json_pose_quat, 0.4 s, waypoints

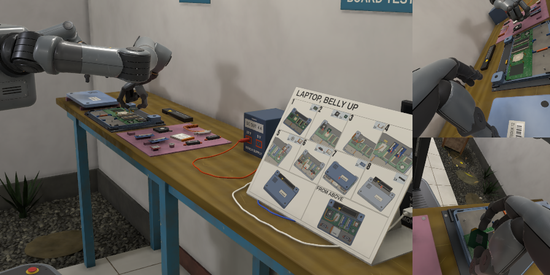R 499 -96 68, 0 -1 -100, -49 87 -1, 16, tips 17 24 108, 26 67 110, 6 45 65, -13 42 58. L 590 319 124, 11 -24 -97, -38 89 -26, 96, tips 17 13 122, 29 -106 123, 6 -107 125, -18 -107 121. Base. Camera -518 -1682 490, 63 73 -27, 76 -65 0
{"right": {"position": [0.499, -0.096, 0.068], "rotation": [0.001, 0.256, -0.967, 0.005], "gripper": 0.016, "thumb": [0.017, 0.024, 0.108], "index": [0.026, 0.067, 0.110], "middle": [0.006, 0.045, 0.065], "ring": [-0.013, 0.042, 0.058]}, "left": {"position": [0.590, 0.319, 0.124], "rotation": [0.031, -0.200, 0.971, -0.128], "gripper": 0.096, "thumb": [0.017, 0.013, 0.122], "index": [0.029, -0.106, 0.123], "middle": [0.006, -0.107, 0.125], "ring": [-0.018, -0.107, 0.121]}, "base": [0.000, 0.000, 0.000]}

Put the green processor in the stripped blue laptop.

{"right": {"position": [0.535, -0.002, 0.067], "rotation": [0.002, 0.015, -1.000, 0.006], "gripper": 0.001, "thumb": [0.017, 0.028, 0.107], "index": [0.026, 0.062, 0.107]}, "left": {"rotation": [0.031, -0.201, 0.971, -0.129]}}
